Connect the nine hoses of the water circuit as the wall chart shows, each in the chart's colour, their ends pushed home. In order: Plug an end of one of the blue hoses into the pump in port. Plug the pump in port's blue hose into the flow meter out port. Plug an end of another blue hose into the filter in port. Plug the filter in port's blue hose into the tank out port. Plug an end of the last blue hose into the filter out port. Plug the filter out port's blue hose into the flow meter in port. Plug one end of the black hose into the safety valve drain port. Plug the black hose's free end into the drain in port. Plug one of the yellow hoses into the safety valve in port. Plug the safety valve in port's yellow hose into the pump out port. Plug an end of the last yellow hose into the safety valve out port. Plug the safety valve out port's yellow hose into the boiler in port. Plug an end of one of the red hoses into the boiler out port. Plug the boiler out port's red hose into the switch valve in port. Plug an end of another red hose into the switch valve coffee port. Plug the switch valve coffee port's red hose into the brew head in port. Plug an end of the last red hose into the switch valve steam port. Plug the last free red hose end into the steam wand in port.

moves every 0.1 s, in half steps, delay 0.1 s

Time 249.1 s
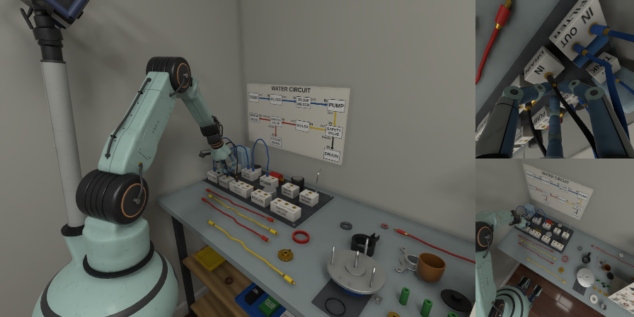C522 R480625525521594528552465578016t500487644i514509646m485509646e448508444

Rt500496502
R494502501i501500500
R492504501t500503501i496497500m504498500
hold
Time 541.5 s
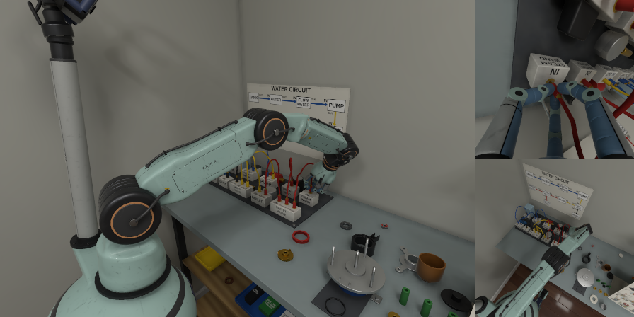C522 R569628477474585546456447572007t500491645i510507646m489507645e514544410

hold
hold
R500510500
R500516500
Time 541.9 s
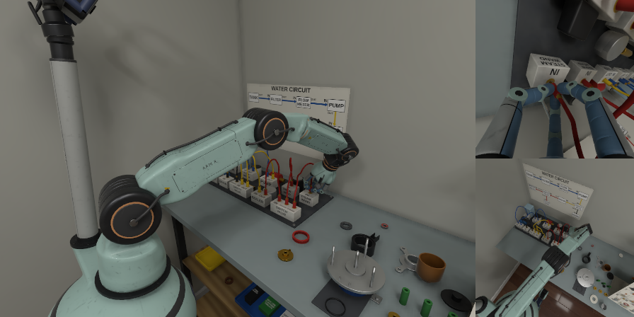C522 R569628477474585546455447572007t500491645i510507646m489507645e514544410

R499520502
R499522502
Rt500513493m529488479
hold
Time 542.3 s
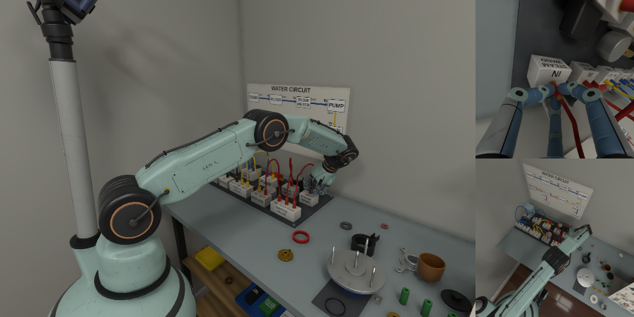C522 R569630477474585546455447572008t500492644i510509646m489509645e514544410

R499518502497500500500t500516489i473482479m526483480
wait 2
R499506502
R499498502t500512493i479486486m520487487
R499498502t500505497i492495496m508496496
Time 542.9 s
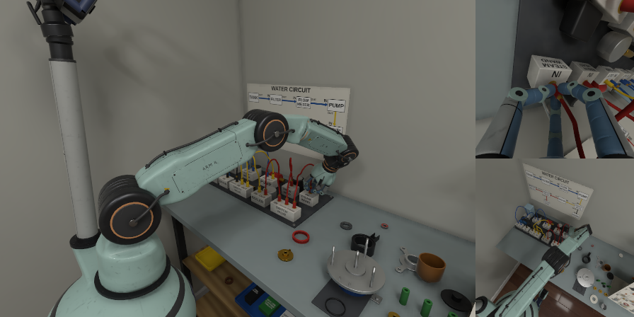C522 R569630477474585546455447572007t500492644i510508646m489508645e514544410

Rt500500499i500502500m500501500
Rt500498499i502503500m498503500
Rm498502500
hold
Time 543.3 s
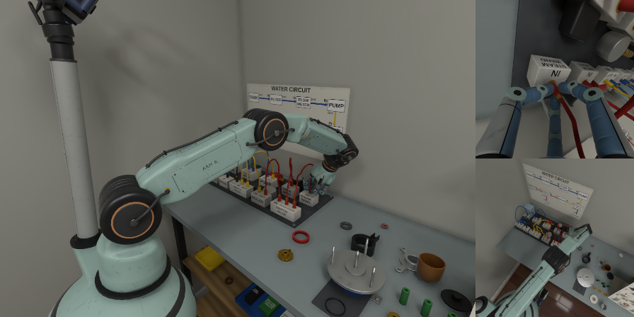C522 R569629477474585546455447573011t500490644i512509646m487509646e514544410

R499500502498500499500i501501500
R498494506491500496500m501500500
R497486510483500489500
R497476510478500486500
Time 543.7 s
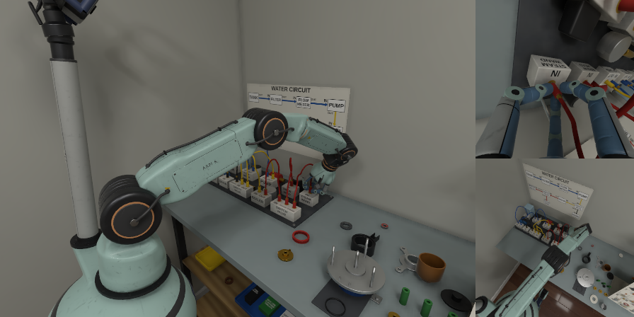C522 R569629478475587543455450574014t500488644i513510646m486510646e513543411

R498472509480500487500
R501480506488500493500
R500494503494500498500t500503499
Rt500499500
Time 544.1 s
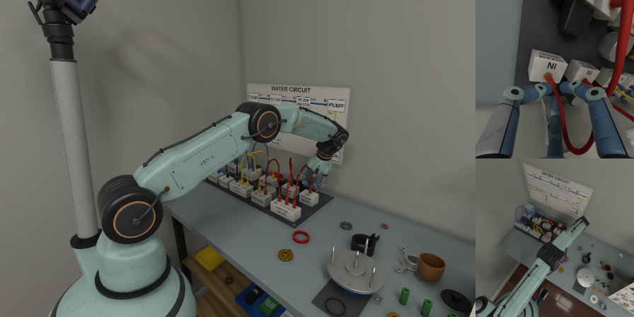C522 R568624479482593531451464579015t500488644i514510646m487510646e510540415

Rt500497501i501500500m499500500
Rt500496502
R500502497t500496502i501499500
R499504494t500497502m498500501
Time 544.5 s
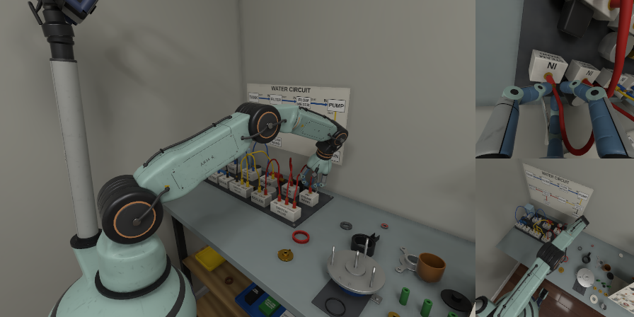C522 R568625479482594530451465580016t500486645i514510646m486510646e509540415

R499502494t500502501i497497500m502497501
hold
R498500499t500504500m503497500
Rt500505500i497497500m504497500
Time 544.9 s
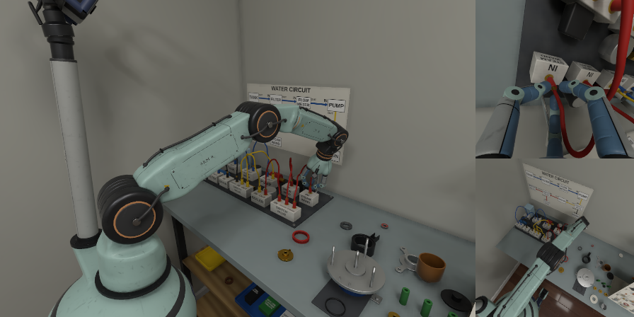C522 R568625478482594530451465580014t500486646i513508646m487508647e509540415

Ri497498500m504497500
Rt500499500i497498500m504498500
Ri496498501m505497500
Ri496498500m501500499
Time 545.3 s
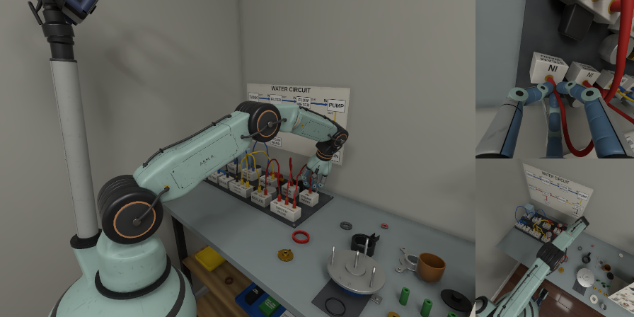C522 R568625478482594530451465580007t500488647i510506646m490506647e509539414

Ri495498500
Rt500503499i495498497m506497497
Rt500510496i487493492m515492492
Rt500511494i486492490m518491490
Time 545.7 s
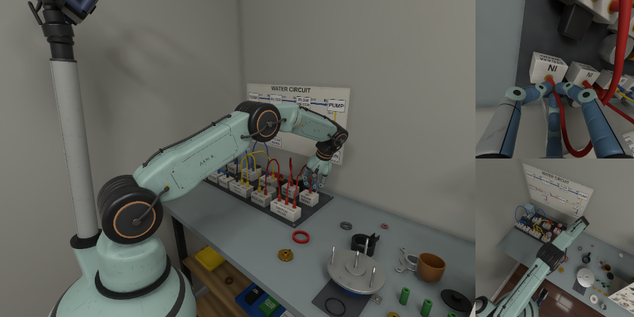C522 R568625478482594530451465580007t500487647i508505647m489505647e509539414

R502504501t500510495i485492490
R504508501t500510494i483492489m518491489
R504514501t500511494i482491488m519490488
R502522501m520490487
